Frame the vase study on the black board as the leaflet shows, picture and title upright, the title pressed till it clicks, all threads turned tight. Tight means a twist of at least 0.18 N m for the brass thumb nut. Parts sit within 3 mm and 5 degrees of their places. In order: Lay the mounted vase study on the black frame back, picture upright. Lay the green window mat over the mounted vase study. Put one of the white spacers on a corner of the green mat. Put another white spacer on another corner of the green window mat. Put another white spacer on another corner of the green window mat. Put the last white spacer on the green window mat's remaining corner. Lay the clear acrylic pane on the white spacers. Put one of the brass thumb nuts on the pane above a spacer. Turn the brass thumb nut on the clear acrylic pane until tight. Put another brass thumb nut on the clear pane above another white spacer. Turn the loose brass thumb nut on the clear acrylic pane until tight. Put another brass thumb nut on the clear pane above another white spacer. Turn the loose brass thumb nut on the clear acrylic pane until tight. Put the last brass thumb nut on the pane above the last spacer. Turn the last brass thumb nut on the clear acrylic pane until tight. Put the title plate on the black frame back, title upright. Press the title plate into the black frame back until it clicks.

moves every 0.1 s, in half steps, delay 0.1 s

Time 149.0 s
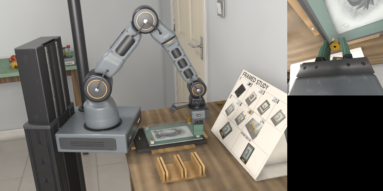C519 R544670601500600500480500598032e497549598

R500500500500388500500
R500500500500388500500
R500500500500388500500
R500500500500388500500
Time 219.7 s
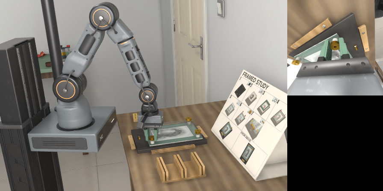C519 R496670593500600500408500538024e460543596

R500500500500610500500
R500500500500610500500
R502500499500608500500
R502500499500610500500
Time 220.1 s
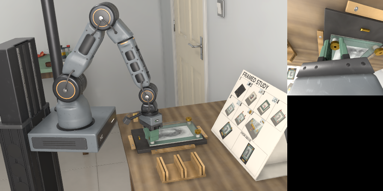C519 R496670593500600500466500594024e460543596

R502500499500610500500
R502500499501610502500
R502500499501610502500
R502500499500608500500
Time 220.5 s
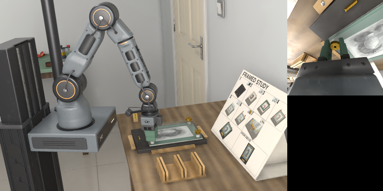C519 R496670593499600500557500582024e461543596

R502500499500608500500
R502500499500606500500
R502500499500592500500
R502500499500570500500
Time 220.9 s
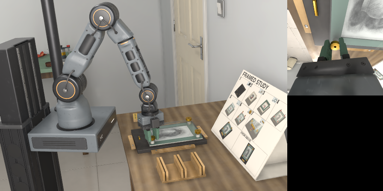C519 R496670593500600500596500527024e461543596

R502500499500538500500
R502500499500514500500
hold
hold
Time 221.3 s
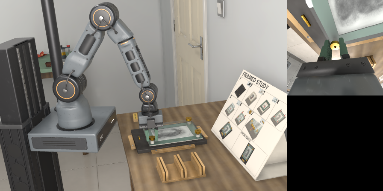C519 R496670593500600500600500502024e461543596

R502500499500518500500
R502500499500534500500
R502500499500526500500
hold
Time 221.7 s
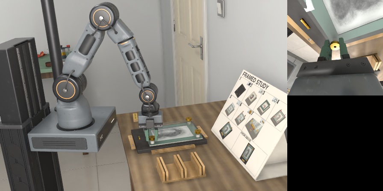C519 R496670593499600500599501488024e461543596

hold
R500500500500522500500
R500500500500538500500
R500500500500528500500
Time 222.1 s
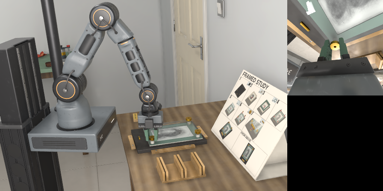C519 R496670593499600500596501473024e461543596

hold
hold
R500500500500502500512
hold
hold
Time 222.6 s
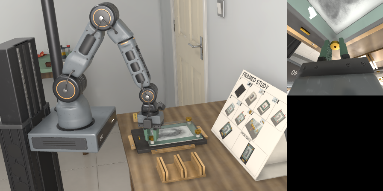C519 R496670593499600500595501469024e461543596

hold
hold
hold
hold
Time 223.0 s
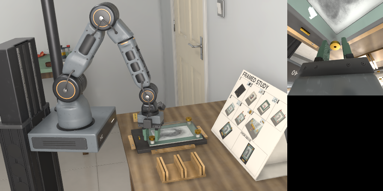C519 R496670593499600500595501468036e461543596

hold
R501484502500500500506
R500468509
R493464534500498500500
R490468561500494500500
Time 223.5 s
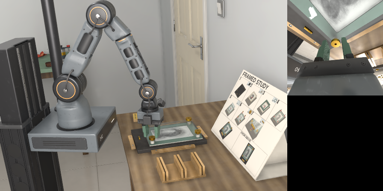C519 R496664596500600500595500469036e455540599

R488484591500490500500
R485498612500488500500
R483506622500488500500
R483508622500488500500
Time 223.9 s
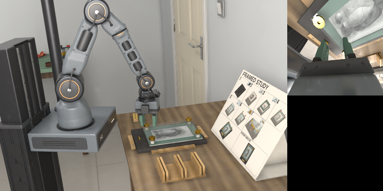C519 R493663619500600499597500477042e452539610

R483510622503488501500
R483510624503486501500
R485512623502484499500
R485514623502480499500
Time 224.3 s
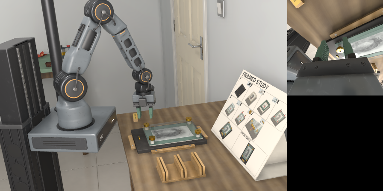C519 R488665649500600499599500489042e452542623

R485516618501478502500
R488516609501478502500
R491514583503482501500
R495510553503488501500
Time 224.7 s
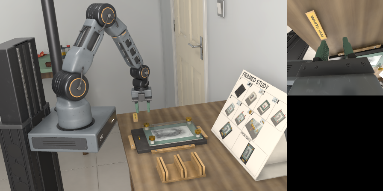C519 R486668669500600499600500503042e453547636

R499504527502494499500
hold
hold
hold
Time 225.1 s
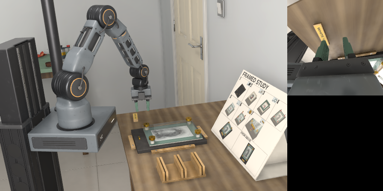C519 R485669672500600500600500506042e453548638

hold
B499500500
B492500500
B481500500
B475500500
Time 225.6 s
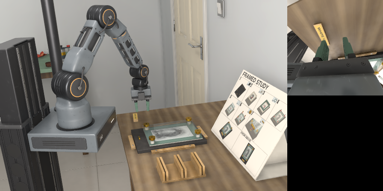C519 R483669673500600500600500506042e449548638

B480500500
hold
hold
hold
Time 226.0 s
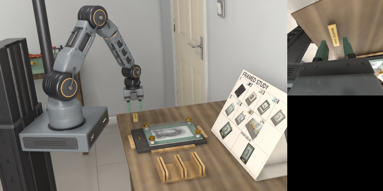C519 R476669674500600500600500506042e444548639

hold
hold
hold
hold
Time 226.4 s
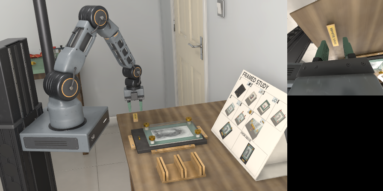C519 R477669674500600500600500506042e444548639

hold
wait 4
R498510501
R496522500500498500500
R496534500
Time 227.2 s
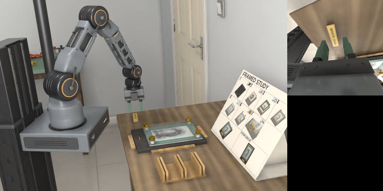C519 R476671674500600500600500506042e445550640

R496540500500498500500
R496536502
R498528501
R500518500
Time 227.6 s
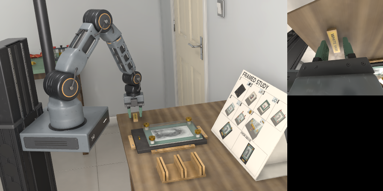C519 R476678674500600500600500507042e448554644

R500512500
hold
hold
hold
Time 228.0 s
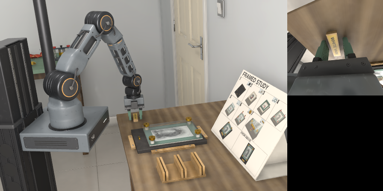C519 R476680674500600500600500507042e449555645

R500504500500500500500
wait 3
R500504500500500500460
R500504500500500500460
R500504500500500500460
hold
R500504500500500500468
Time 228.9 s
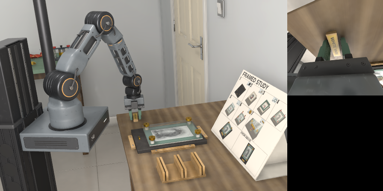C519 R476680674500600500600500507022e449555645

hold
hold
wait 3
R500484500
R499464498
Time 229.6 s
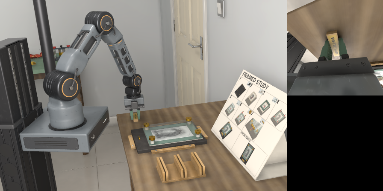C519 R476680674500600500600500507021e448554644

R501438487
R502428471500498500500
R505442443
R507468413498496501500
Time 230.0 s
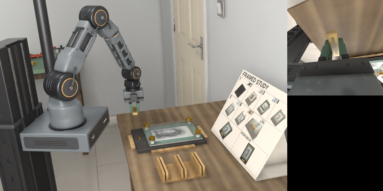C519 R476666670500600500600500508021e442545634

R511486392498496501500
R512496381500496500500
R512500376500494500500
R511500374
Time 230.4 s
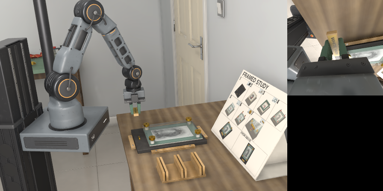C519 R479663645499600501599500511021e442540621

R512502376497496499500
R511504379497494499500
R511512392
R509522413498496501500
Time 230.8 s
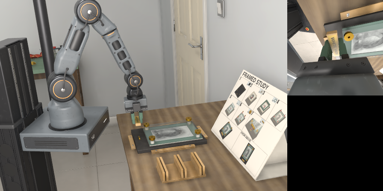C519 R481664619500600501599500515021e444539609

R506528445
R503528472
R502518490
hold
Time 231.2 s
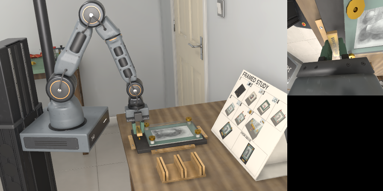C519 R482670608499600500599501516021e450541606

hold
hold
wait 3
R500510500502498499500
R501518502
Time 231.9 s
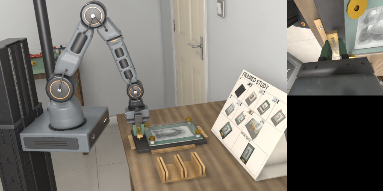C519 R482671608500600500599500517021e450542606

R501520502
R500516500
R500514500
R500512500
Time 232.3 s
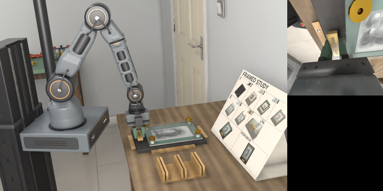C519 R482674608500600501599500517021e454544606

R500510500
R500506500
hold
R500504500
